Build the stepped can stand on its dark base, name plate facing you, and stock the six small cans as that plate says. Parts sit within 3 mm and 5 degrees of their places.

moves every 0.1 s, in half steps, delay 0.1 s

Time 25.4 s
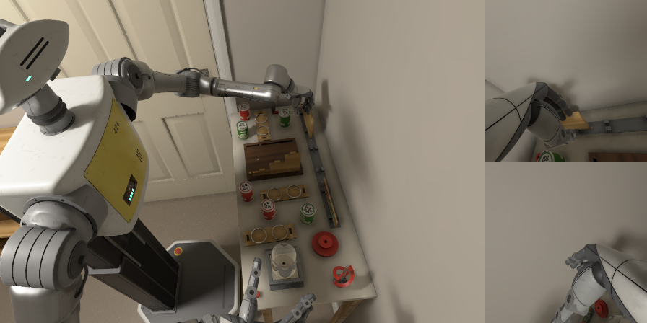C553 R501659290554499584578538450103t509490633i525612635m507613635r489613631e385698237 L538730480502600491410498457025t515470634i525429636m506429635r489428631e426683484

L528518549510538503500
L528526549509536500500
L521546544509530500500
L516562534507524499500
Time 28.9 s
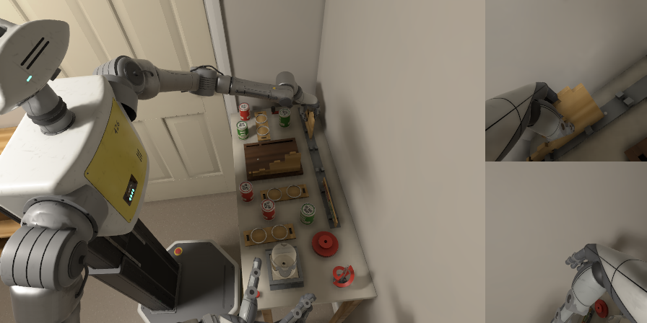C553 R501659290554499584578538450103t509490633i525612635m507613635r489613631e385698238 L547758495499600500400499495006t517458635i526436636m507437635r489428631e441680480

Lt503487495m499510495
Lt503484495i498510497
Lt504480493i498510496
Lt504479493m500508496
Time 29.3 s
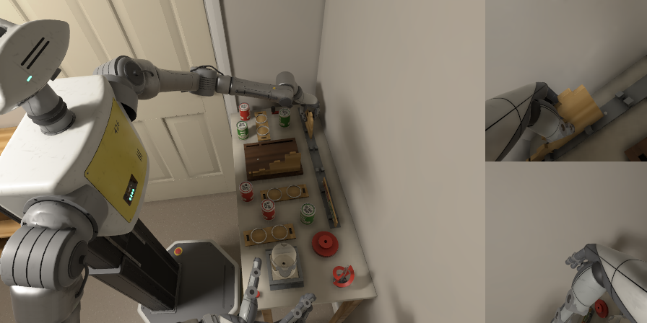C553 R501659290554499584578538450103t509490633i525612635m507613635r489613631e385698238 L547758495499600500400499495004t517460635i525439635m506440634r489428631e441680480

Lt504479493i498511496
hold
hold
L498490499
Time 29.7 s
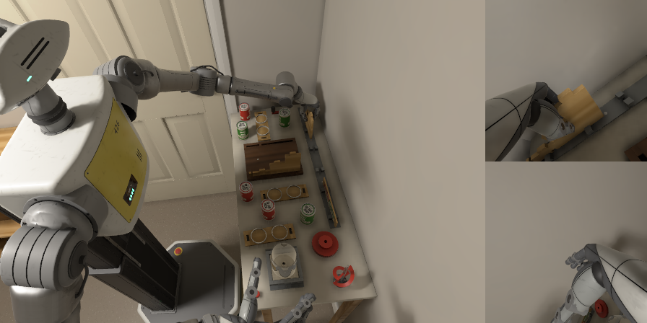C553 R501659290554499584578538450103t509490633i525612635m507613635r489613631e385698238 L547758495499600500400499495003t517459635i525439635m507439634r489428631e441680480

L498480499
L498472499
L496466498
L496458498
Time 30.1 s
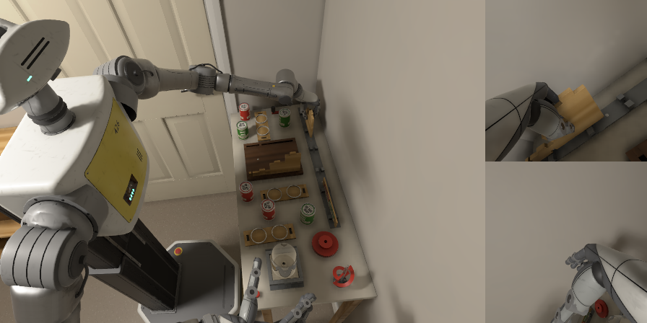C553 R501659290554499584578538450103t509490633i525612635m507613635r489613631e385698238 L548754495499600500400499495003t517459635i525439635m507439634r489428631e440679481

L496450498500498500500
L489440494500490500500
L479434488500478500500
L470446484500470500500
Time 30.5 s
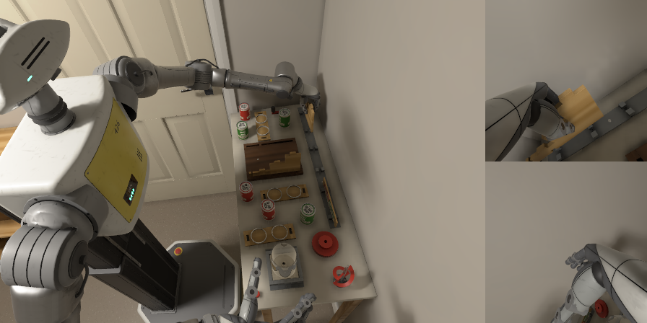C553 R501659290554499584578538450103t509490633i525612635m507613635r489613631e385698238 L546743494499600500400499490003t517459635i525439635m507439634r489428631e436676485

L468462480500466500500
L468476480500464500500e476520494
L468482480502462501500e481522489
L468488480502462501500
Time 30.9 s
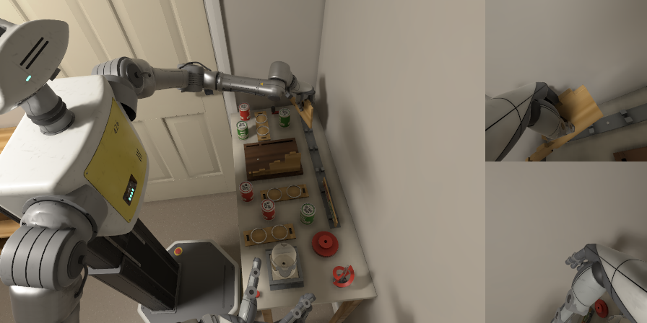C553 R501659290554499584578538450103t509490633i525612635m507613635r489613631e385698238 L540736491499600500406499465003t517459635i525439635m507439634r489428631e429679486

L468490480500464500500
L468492480500464500500
L468492480502462501500
L468496480501462503500
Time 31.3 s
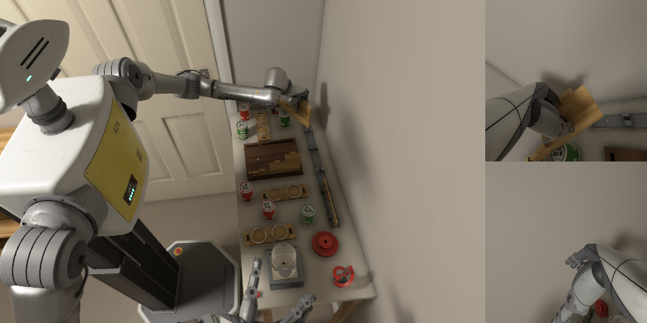C553 R501659290554499584578538450103t509490633i525612635m507613635r489613631e385698238 L533734487500600500419500441003t517459635i525439635m507439634r489428631e424685482

L468496480501464503500
L468496480502464501500
L468500480502462501500
L468502480501462503500e507522472
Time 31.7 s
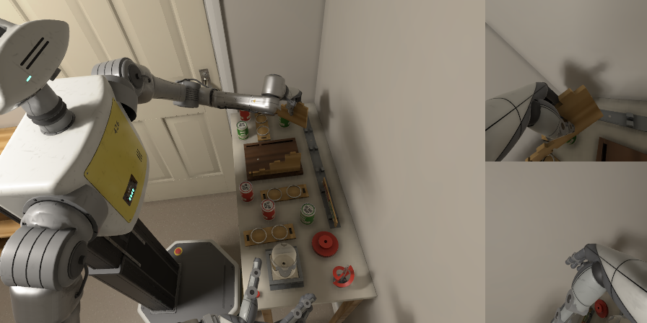C553 R501659290554499584578538450103t509490633i525612635m507613635r489613631e385698238 L527733483499600501438500421003t517459635i525439635m507439634r489428631e423691477

L468502480501464503500
L468502480501464503500
L466506479501464503500
L468508480501464503500
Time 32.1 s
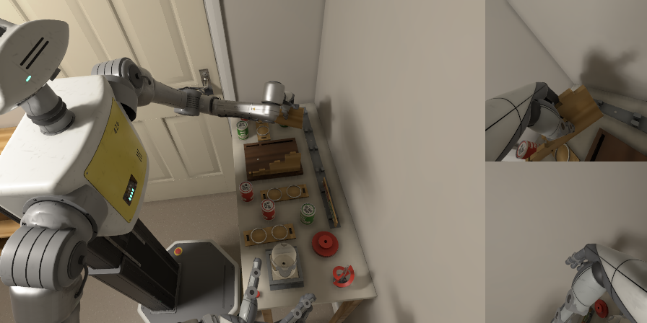C553 R501659290554499584578538450103t509490633i525612635m507613635r489613631e385698238 L520734479499600501462500408003t517459635i525439635m507439634r489428631e424696470

L468512480501464503500
L468518480499462502500
L469526481499464502500
L473542483501470503500e505518466
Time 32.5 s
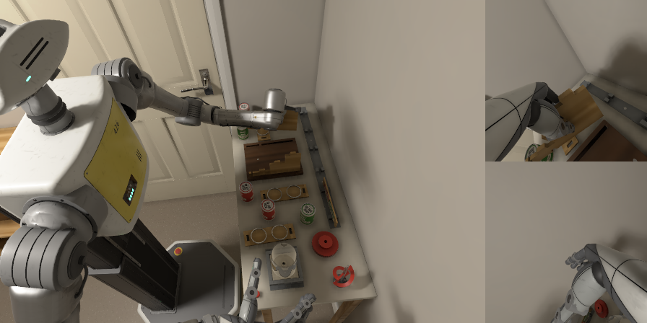C553 R501659290554499584578538450103t509490633i525612635m507613635r489613631e385698238 L513737476498600500488500401003t517459635i525439635m507439634r489428631e425701462

L480554487501476503500e502516471
L488546493
L495532497499496502500
L497516501
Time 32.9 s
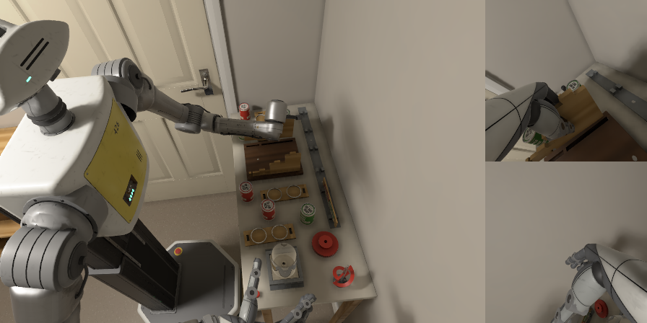C553 R501659290554499584578538450103t509490633i525612635m507613635r489613631e385698238 L510746473497600500502500400003t517459635i525439635m507439634r489428631e425705456

L497508501
hold
L498500499
hold
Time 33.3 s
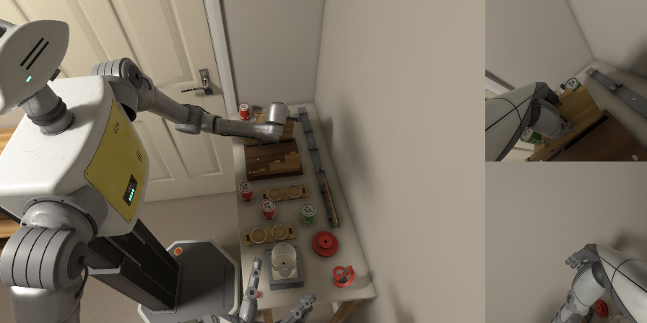C553 R501659290554499584578538450103t509490633i525612635m507613635r489613631e385698237 L510749473496600500502500400003t517459635i525439635m507439634r489428631e424705456

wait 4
L499498502
hold
hold
hold
L499508502495498497500
L498518504491496495500
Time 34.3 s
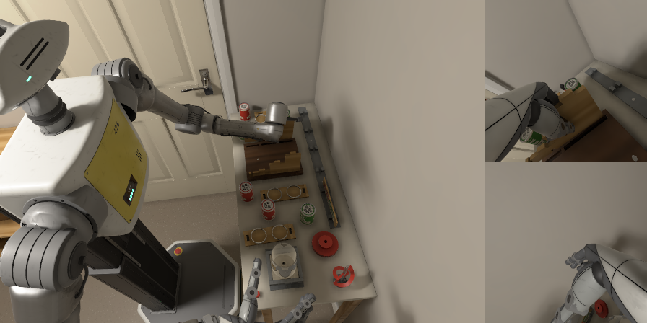C553 R501659290554499584578538450103t509490633i525612635m507613635r489613631e385698238 L510749473497600500502500400003t517459635i525439635m507439634r489428631e425705456

L498522504493496496500
L497520501
L498516499
L498510499
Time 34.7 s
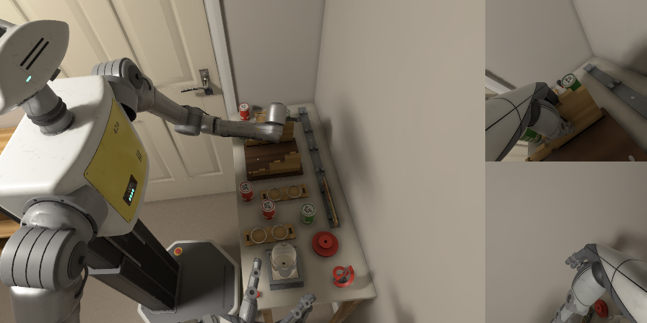C553 R501659290554499584578538450103t509490633i525612635m507613635r489613631e385698237 L510753474499600495504495400003t517459635i525439635m507439634r489428631e424706454

L500506500
L500504500499500497500
L500502500500500496500
L499500502500500496500
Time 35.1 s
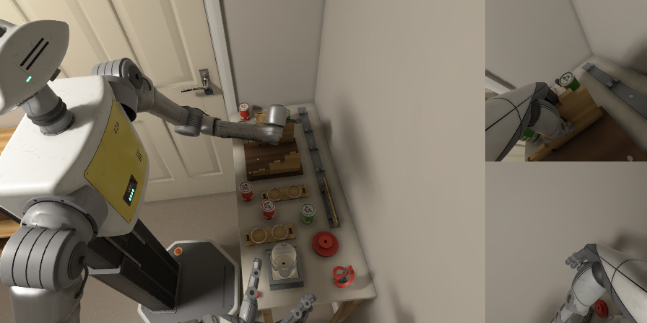C553 R501659290554499584578538450103t509490633i525612635m507613635r489613631e385698237 L511755474500600495504495400003t517459635i525439635m507439634r489428631e423706454

L497500501500500496500
L497502501
L496504500501500498500
L496504500
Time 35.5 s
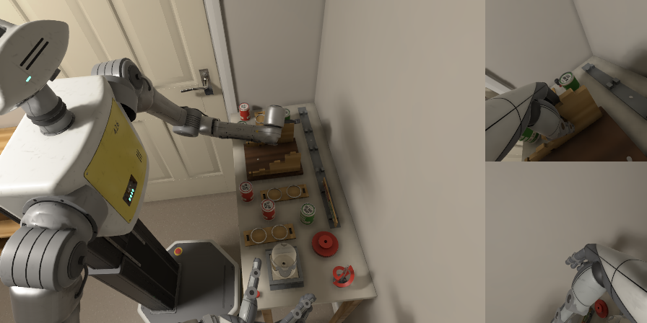C553 R501659290554499584578538450103t509490633i525612635m507613635r489613631e385698237 L511756474502600495504495400003t517459635i525439635m507439634r489428631e422707454

L496504500
L497506501
hold
hold
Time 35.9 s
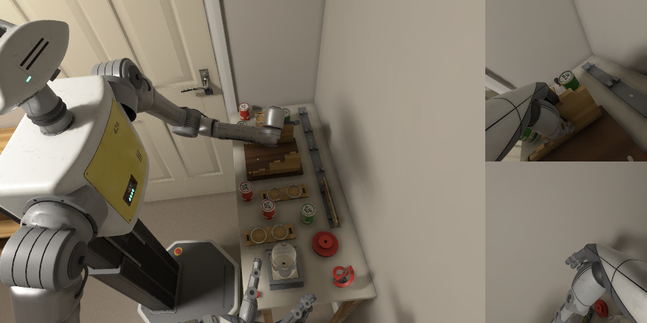C553 R501659290554499584578538450103t509490633i525612635m507613635r489613631e385698237 L510757474502600496504496400003t517459635i525439635m507439634r489428631e422707453

Lt501496499i499506498m500507497
L500498500t500499499i500502499m500502499
L500496500t500499500i500499500m500499500
Lt500499499r500499500
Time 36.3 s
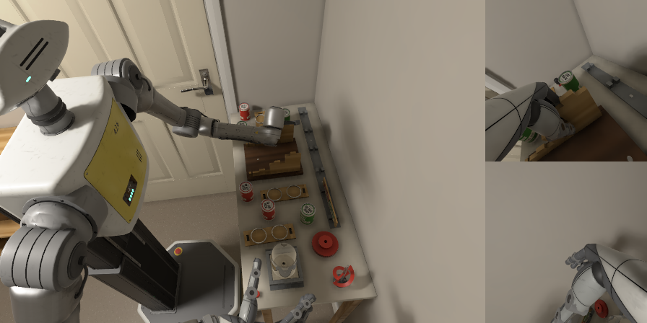C553 R501659290554499584578538450103t509490633i525612635m507613635r489613631e385698238 L511757474502600496504496400006t516461635i525439635m507440634r489428631e422707453

Li500499500m500498500r500498500
L497496501t500500499i500499500
L497488501t500502500i500497500m500497500r500496500
L497482501t499508500i500493500m500493501r500494500
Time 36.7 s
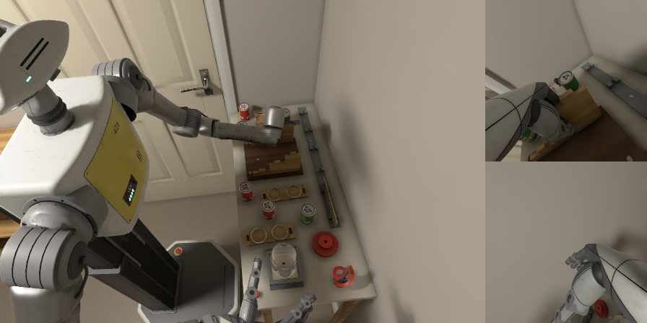C553 R501659290554499584578538450103t509490633i525612635m507613635r489613631e385698238 L511757474502600496504496400008t517461635i525437635m507437634r489426631e422707454

L498474499t498510500i500491500m500490501r500492500e503494511
L497468501500502500500t499507500i500494500m500493501r500495500
L493462508500514500500i500498500m499498500r500498500
L489462512500526500500r500501500
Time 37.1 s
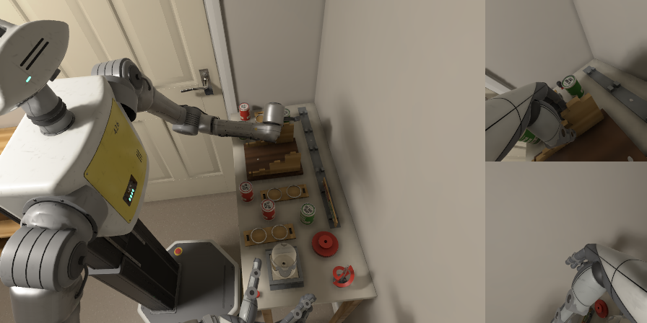C553 R501659290554499584578538450103t509490633i525612635m507613635r489613631e385698238 L510751474502600496502496400026t515470635i525428635m507428635r489418631e422706455

L487474511502526501500t500500499r500502500
L491488509500518500500r500503500
L494496506500510500500r500503500
Lr500503500
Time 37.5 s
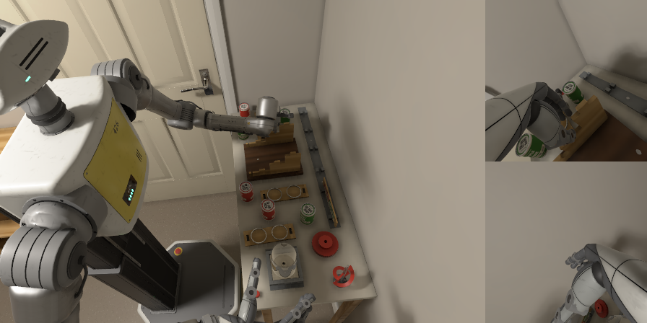C553 R501659290554499584578538450103t509490633i525612635m507613635r489613631e385698237 L508747476501600496486496401025t515470634i525429635m506428635r489421631e417704461

Lr500503500
Lr500503500
Lr500503500
Lt500500501i500499501
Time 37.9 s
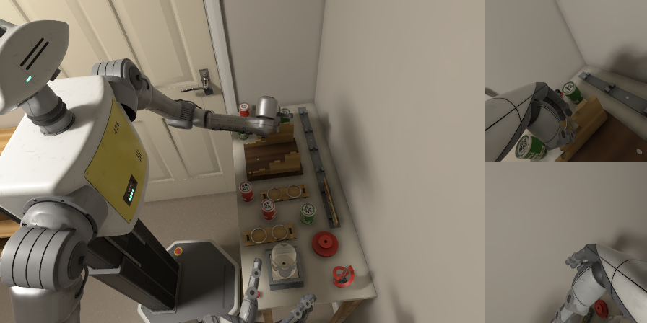C553 R501659290554499584578538450103t509490633i525612635m507613635r489613631e385698237 L509747476501600496485496401025t515470634i525429635m506428635r489425631e416704462

Lt499508502i500490502m501495501r500505498
L498500499t496522503i500479503m501482503r499519486
Lt495531500i500467500m501468502r500531463
Lt495531497i500470497m500471500r500526452
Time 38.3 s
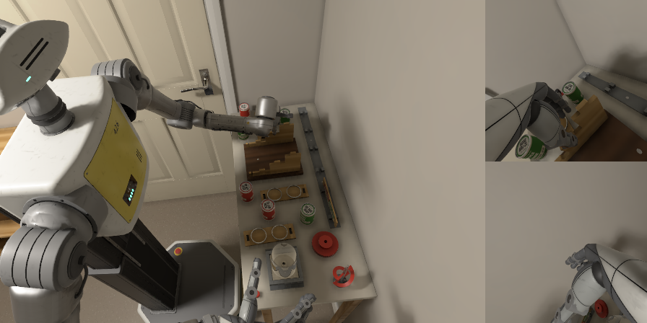C553 R501659290554499584578538450103t509490633i525612635m507613635r489613631e385698237 L509747476501600496485496401054t512485637i525412639m507417638r488440622e416704462

Lm500477497r501510459
Lr500498480
Lr501499491
Lr501500496
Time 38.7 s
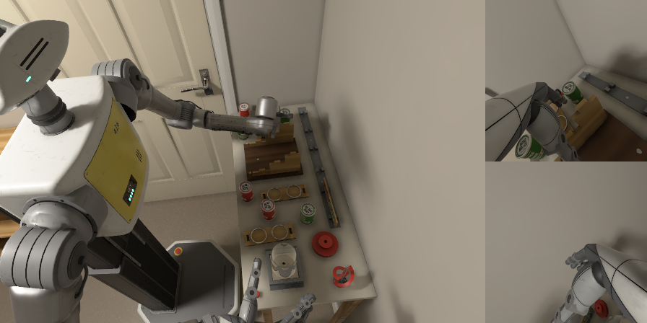C553 R501659290554499584578538450103t509490633i525612635m507613635r489613631e385698237 L509747476501600496485496401103t509510633i525390636m507388635r489456575e416704462

hold
hold
L494492506500510500500t501494501i500501500m500504500
L490488510500522500500t501491501i500505500m500508500
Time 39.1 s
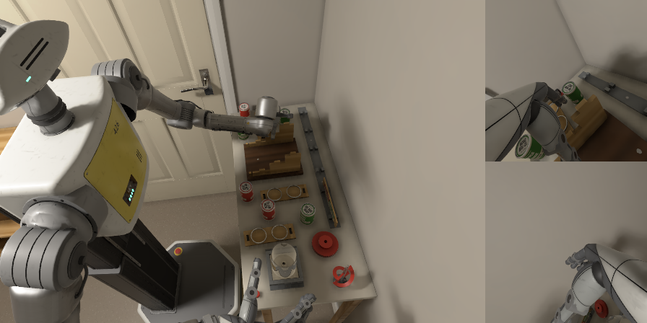C553 R501659290554499584578538450103t509490633i525612635m507613635r489613631e385698237 L509747476501600496485496401103t509510633i525390636m507388635r490457571e416704462

L485490515503532499500t502489500i501507499m500510500
L483498518503536499500t501496500i501505499m500505501
L482502520500538500500t501497500m500505500e456470547
L485504519500540500500t500497500i500495499m500502500e455468548
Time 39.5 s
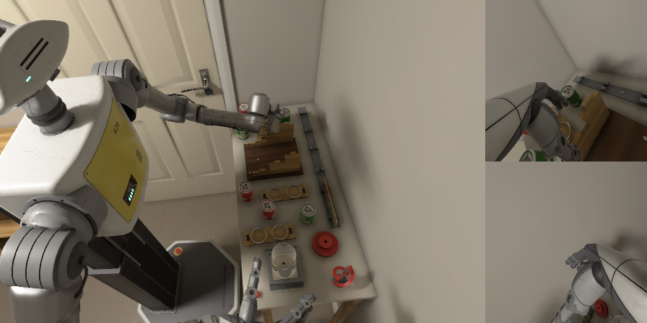C553 R501659290554499584578538450103t509490633i525612635m507613635r489613631e385698237 L506746480500600497462498407085t510500634i526400636m507397636r490457571e409701468

L483506518501540498500t501487501i500499501m500506500r500499498e455468544
L483506518501538498500t500498500i500502500m500502500r499500500e457468540
L483506518501538498500i500503500e461464538
L483508518501538498500r500500501e464464537
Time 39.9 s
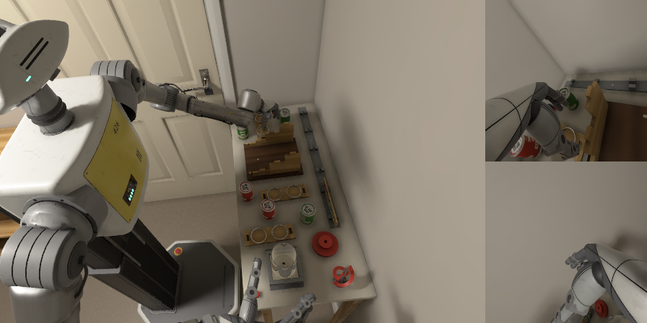C553 R501659290554499584578538450103t509490633i525612635m507613635r489613631e385698237 L503747484500600498437499422076t511493634i526400636m507401635r489457571e400694478

L483508518501538498500t500501500i500497500m500501500e465462535
L483510518501538498500t500501500i500502500m499500500e467460534
L483510518501540498500i500503499
L483510518501538498500
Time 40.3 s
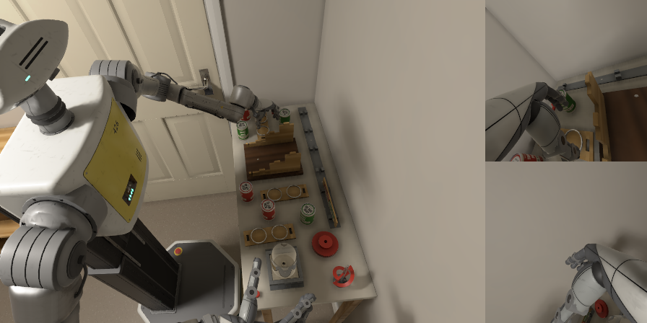C553 R501659290554499584578538450103t509490633i525612635m507613635r489613631e385698238 L500750487500600499418500443079t511496634i526400636m507401635r489457571e393686485

L482510520501538498500
L483512518499538497500m501500500
L483514518499538497500
L483514518501538498500
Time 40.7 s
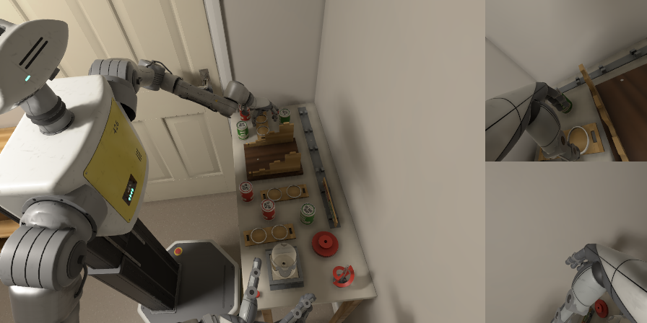C553 R501659290554499584578538450103t509490633i525612635m507613635r489613631e385698238 L497752491501600500405501468078t511496634i526402635m507401635r489457571e389676492

L484522516501536498500
L485528515499532497500
L491534509499520497500
L495536504
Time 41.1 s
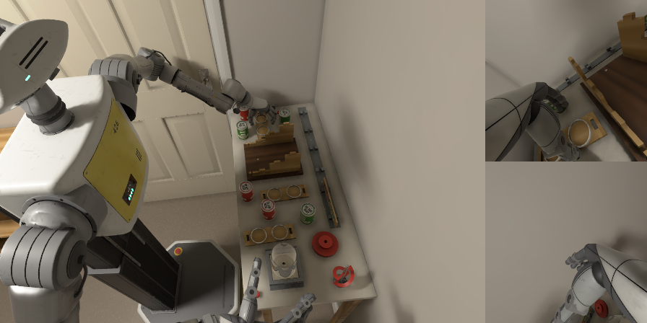C553 R501659290554499584578538450103t509490633i525612635m507613635r489613631e385698238 L494758495502600500400502493078t511496634i526402635m507401635r489456571e390668498

L498536499
L498528499
L497520496
L496510498
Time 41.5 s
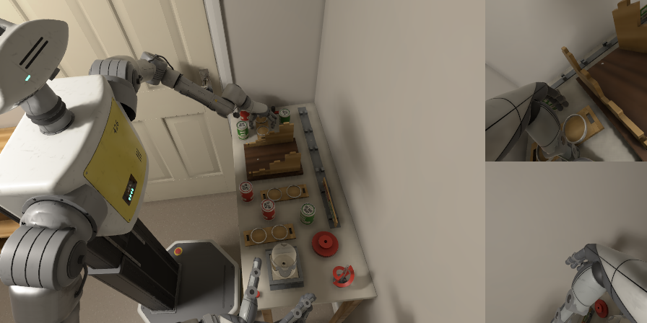C553 R501659290554499584578538450103t509490633i525612635m507613635r489613631e385698238 L494765495503600500400503494078t511496634i526402635m507401635r489457571e391672496

L498502499
hold
hold
L500506500502500501500t500499500i500503500m500502500
L501516503t501496500i500507500m500505500
